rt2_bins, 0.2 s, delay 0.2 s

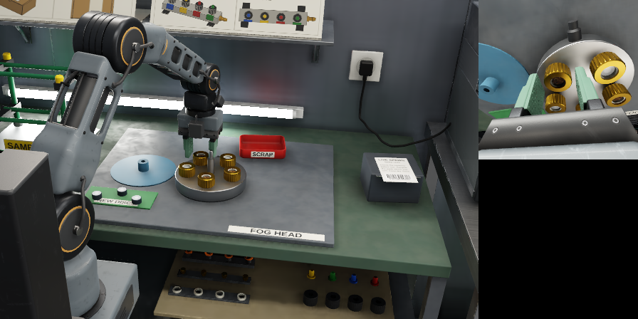R 531 -159 73, 0 0 -100, -6 -100 0, 47. Base. Camera -670 -404 698, 88 11 -47, 14 -99 3

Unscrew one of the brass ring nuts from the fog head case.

0 128 128 127 128 128 128 127 128 128 128
